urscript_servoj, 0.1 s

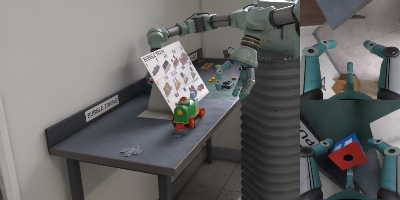R joints 73 69 -81 86 -126 100 85, 467 -496 51, 0 0 -100, 15 99 0, 90, tips 0 -53 147, 46 27 146, -46 26 146. L joints 125 60 -124 134 -132 86 -84, 457 299 200, 45 8 -89, -62 -69 -37, 73, tips 0 45 147, 39 -22 146, -39 -22 147. Torso joints 342. Base. Camera 1044 1418 566, -25 -92 -29, -96 29 -7
servoj([1.2772, 1.2092, -1.4111, 1.5055, -2.2038, 1.7404, 1.4792]) # right
rq_move(94) # right
set_thumb([0.000, -0.053, 0.147]) # right
set_index([0.046, 0.027, 0.146]) # right
set_middle([-0.046, 0.026, 0.146]) # right
servoj([2.1894, 1.0406, -2.1686, 2.3378, -2.3124, 1.5017, -1.4718]) # left
rq_move(123) # left
set_thumb([0.000, 0.045, 0.147]) # left
set_index([0.039, -0.022, 0.146]) # left
set_middle([-0.039, -0.022, 0.147]) # left
set_torso([0.342])
set_base([0.000, 0.000, 0.0000])

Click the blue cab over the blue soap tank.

servoj([1.2797, 1.2077, -1.4111, 1.5040, -2.2028, 1.7408, 1.4706]) # right
rq_move(103) # right
set_thumb([0.000, -0.049, 0.147]) # right
set_index([0.042, 0.025, 0.146]) # right
set_middle([-0.042, 0.024, 0.146]) # right
servoj([2.1887, 1.0386, -2.1682, 2.3368, -2.3120, 1.5017, -1.4710]) # left
rq_move(122) # left
set_middle([-0.039, -0.022, 0.146]) # left
